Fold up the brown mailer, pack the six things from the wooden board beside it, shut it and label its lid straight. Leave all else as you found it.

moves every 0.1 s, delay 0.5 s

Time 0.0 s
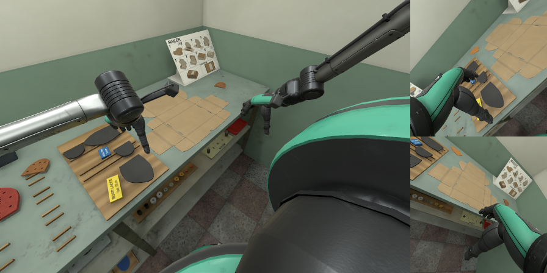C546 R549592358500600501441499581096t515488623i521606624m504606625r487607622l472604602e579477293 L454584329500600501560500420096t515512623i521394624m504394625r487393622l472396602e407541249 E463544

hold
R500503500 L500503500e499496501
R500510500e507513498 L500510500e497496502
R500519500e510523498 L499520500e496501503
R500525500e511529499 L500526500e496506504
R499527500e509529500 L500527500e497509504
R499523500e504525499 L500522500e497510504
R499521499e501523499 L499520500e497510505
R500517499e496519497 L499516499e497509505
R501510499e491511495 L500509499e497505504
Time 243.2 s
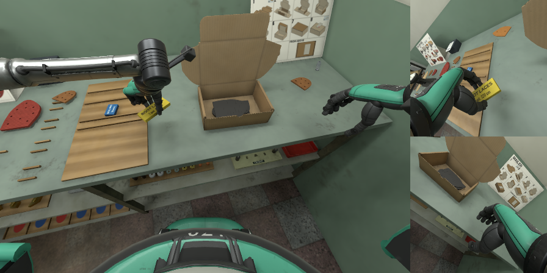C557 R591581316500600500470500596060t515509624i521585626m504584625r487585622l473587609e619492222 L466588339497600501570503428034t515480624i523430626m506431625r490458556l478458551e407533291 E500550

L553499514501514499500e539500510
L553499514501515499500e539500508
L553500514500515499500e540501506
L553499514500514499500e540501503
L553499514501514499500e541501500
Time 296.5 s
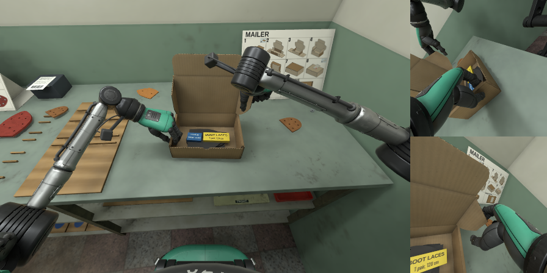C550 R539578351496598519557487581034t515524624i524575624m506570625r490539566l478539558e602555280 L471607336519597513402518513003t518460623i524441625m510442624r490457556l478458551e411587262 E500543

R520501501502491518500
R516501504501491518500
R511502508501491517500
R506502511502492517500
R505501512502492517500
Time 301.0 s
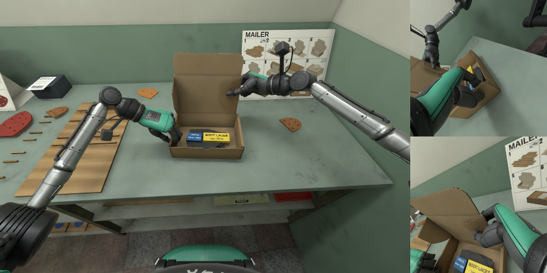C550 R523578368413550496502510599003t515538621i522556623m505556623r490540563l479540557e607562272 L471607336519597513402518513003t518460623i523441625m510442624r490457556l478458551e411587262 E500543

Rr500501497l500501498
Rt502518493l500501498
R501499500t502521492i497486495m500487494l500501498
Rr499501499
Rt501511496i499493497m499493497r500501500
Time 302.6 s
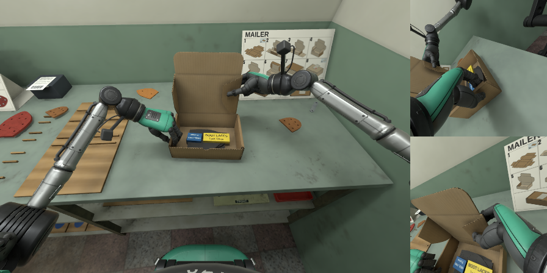C550 R523578368413550496502510599016t515530623i524561624m505562624r490541558l478540553e607562272 L471607336519597513402518512003t519460624i528442625m510443624r490457556l478458551e411587262 E500543

R502500498t500500501i500499500r500500502 Lt503464480i491521489m495517491
R508499493t500502501
R518499491t500504501l501499501
R531500492t500505500
R541500493t500505500 Li492522489m499518489
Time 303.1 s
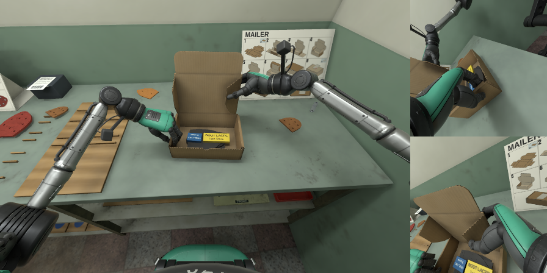C550 R523578368413550496502510599048t515511624i524575626m506574625r490540565l478540558e607562272 L471607336519597513402518512003t519460624i528442625m510443624r490457556l478458551e411587262 E500543

R547500492t500504499
R539499493t500503500
R520500497
R504500500
Re501496501 Li492523488m498517490
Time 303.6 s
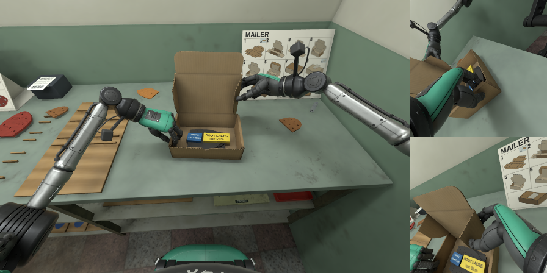C550 R535577364413550497502510599043t515516625i524575625m506574625r490540566l479539559e613560265 L472607336519597513402518513003t518460624i527442625m506443624r490457556l478458551e411587262 E500543

hold
Lm497516491
Li494523489m495515493
hold
Li495523489m496516491
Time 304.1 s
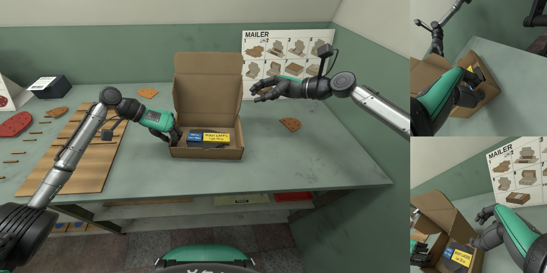C550 R545577362413550496502510599040t515519625i524575625m506574625r490540566l479539559e617558260 L472607336519597513402518513003t518460624i526442625m508443624r490457556l478458551e411587262 E500543

R500501501 Li497522490m499519490
Lm501520488
Lm502521487
hold
Lt506465481i499521490m499519489
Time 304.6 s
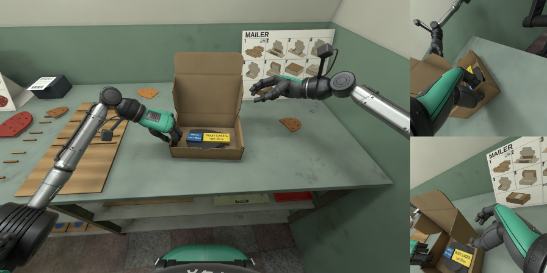C550 R545577362413550496502510599040t515519625i524575625m506574625r490540566l479539559e617558260 L471607335519597513402518513003t516460623i522441625m504442624r490457556l478458551e411587262 E500543

R499499501500500499500 Lt505465481m498517491
R498492502503502493500 Li496522489m497516491
R498483503506503486500 Lt502465481i492524488m498517491
R497478503508503482500 L500508498i491525487m500518489
R497479504508503482500 Li493524488m501520488
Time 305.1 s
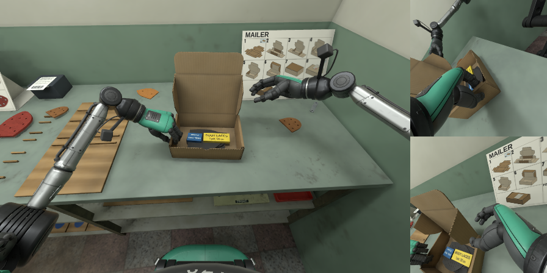C550 R545577362413550496502510599040t515519625i524575625m506574625r490540566l479539559e617558260 L471607336519597513402518513003t517460623i523442625m508443624r490457556l478458551e411587262 E500543

R497480505508503482500 Li496523489m503521487
R497480505508503482500 Lm501520488
R496479504508503482500 Lm500518489
R496480504508503482500 Li498522490m499517490
R496480504508503482500
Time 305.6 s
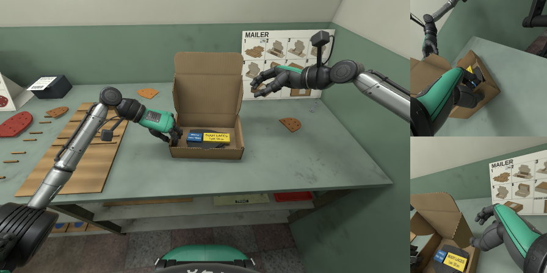C550 R545570363427568506507499600040t515519625i524575625m506574625r490540566l479539559e618552262 L472607336519597513402518513003t516460623i524442625m503443624r490457556l478458551e411587262 E500543

R496480504508503482500 Lm501520488
R496481505508503482500 Lt504465481m502521487
R496482505508503482500
R496481504508504482500 Lm499518489
R496481504508504482500 Lt502465481i497523489m498516491
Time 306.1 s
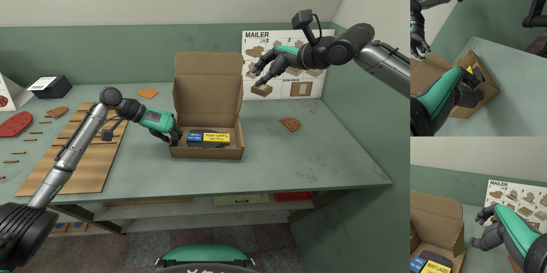C550 R544560366452586520510482598040t515519625i524575625m506574625r490540566l479539559e616548268 L472607335519597513402518513003t516460623i522441625m502443624r490457556l478458551e411587262 E500543

R496482504507503482500
R493483504507503483500 Lm497515492
R477488504505502487500e480491521
R460493504503501493500e471493527
R448497504e464495529
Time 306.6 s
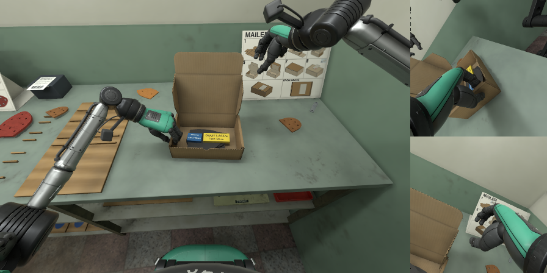C550 R543551368483592535507466594040t515519625i524575625m506574625r490540566l479539559e611544275 L471607336519597513402518513003t517460623i523442625m508443624r490457556l478458551e411587262 E500543

R445501504501500499500
R448509503
R455520502500500500500
R472517502
hold
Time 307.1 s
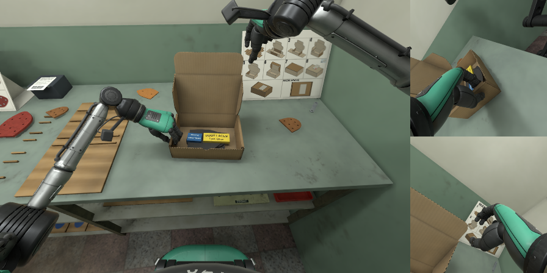C550 R530545370501591542503458591040t515519625i524575625m506574625r490540566l479539559e599540287 L471607336519597513402518513003t517460623i523442625m508442624r490457556l478458551e411587262 E500543

hold
hold
hold
Rt500504500i500497500m500497500
Rt500506500i500495500m500495500 Lt501466482m497516491
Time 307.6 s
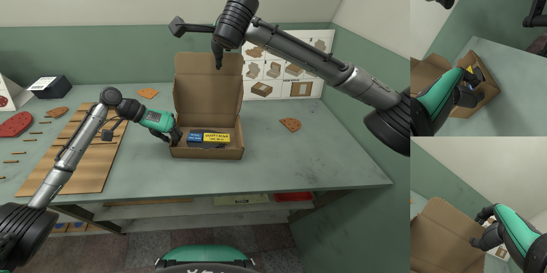C550 R512550371502591542503458591040t515519625i524575625m506574625r490540566l479539559e585542294 L472607336519597513402518513003t517460623i523442625m508442624r490457556l478458551e411587262 E500543

Ri500495500m500495500
Rt500506500i500494500m500495500 Lm499518490
R500501501t500505500i500494500m500495500 Lm502521487
Rt500506500i500494500m500495500
Rt500505500i500494500m500495500 Lm499518490
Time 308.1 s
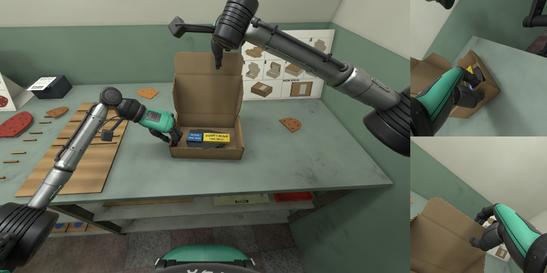C550 R512550371502591542503458590034t515522625i524572626m506571625r490540566l479539559e585543294 L472607336519597513402518513003t517460623i523442625m506442624r490457556l478458551e411587262 E500543

Rt499505500i500494500m500495500 Lm498517491
Rt499506500i500494500m500495500
Rt500506500i500494500m500495500 Lm500519489
Rt500506500i500494500m500495500
Rt500506500i500493500m500495500
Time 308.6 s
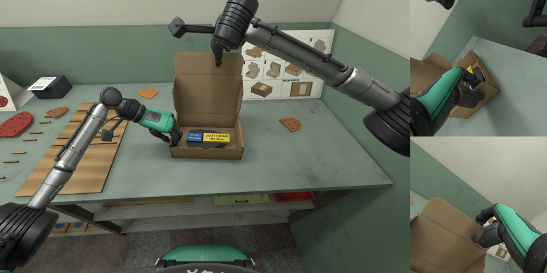C550 R512551371502591542503458590018t516530625i524563626m506563625r490540566l479539559e585543294 L472607335519597513402518513003t516460623i523442625m506443624r490457556l478458551e411587262 E500543

Rt500501499i499498499m500495500 Lm499518490
Rt500504499i499497499m500497500
R500501500501500500500t501510497i498494498m500499499r500500499
R500501496504500500500t501514496i499493498m500497497r500500497l500501498
R500502491509500500500t501516495i498491497m499495497l501500497
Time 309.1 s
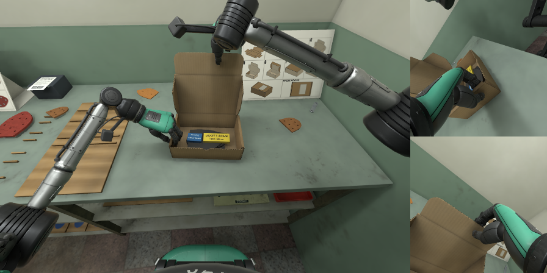C550 R512550371501591543503457590004t515537626i525556627m506555625r490540566l479539559e585543294 L472607335519597513402518513003t516460623i523442625m506443624r490457556l478458551e411587262 E500543

R500504486514500499500r500500497l501500497e513506493
R499507482518500499500r500500497l501500497
R499510481519500499500
R499514482519500499500r500500497l500500498
R500519484519499499500
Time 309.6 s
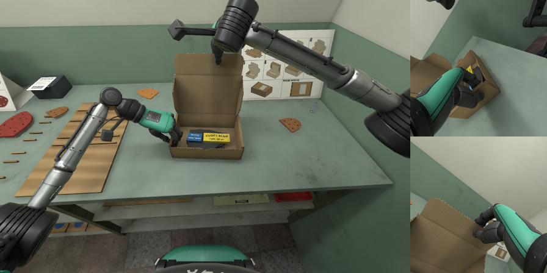C550 R512550369502588548503452588001t515538625i525554626m506554625r491540564l479539558e587544293 L472607335519597513402518513003t516460623i523442625m506442624r490457556l478458551e411587262 E500543

R500524486519499499500t502513496m500494497r499500497l500500498
R500528490519500499500e504518492
R499529493519500499500t501509497m500491496r500501498l500501498e500517494
R499530497519500499500e498518495
R499528499517500499500t501508497i497488496m499491496l500501499
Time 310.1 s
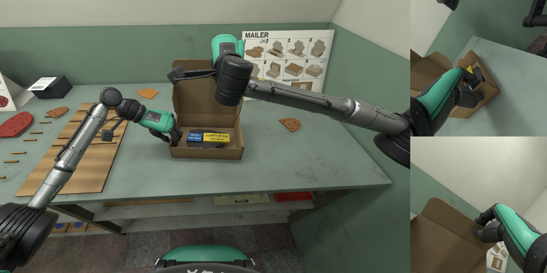C550 R511552360503567574503426567000t515541624i525556627m506555625r491540560l479539554e593550289 L472607336519597513402518513003t516460623i523442625m506442624r490457556l478458551e411587262 E500543

R499520500511500499500m499492496r499501499l500501499 Lt501466482
hold
R500505502
Rt502512496i498491497r500502499l500501500
Rt501509497i498493498m500495498r500501500
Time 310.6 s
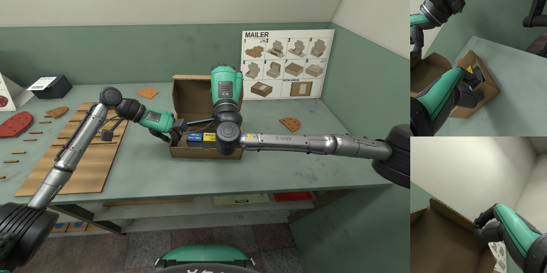C550 R511562356503538593502407538000t515541625i525555627m506555625r491540557l479540552e593558286 L471607336519597513402518513003t516460623i523442625m506442624r490457556l478458551e411587262 E500543

Rt500503499i499498499m500498499
Rt500499500i500501500m500501500r500499500l500499500
Rt500499500r500499500
Rt500498500i500501500m500501500
Rt500497500i499501499m500501499
Rt500494500i500508500m500505499r500500502l501500501
Rt500490500i500511498m500511499r500498503l501498503
Rt500488500i500513497m499515499r500499505l501499505
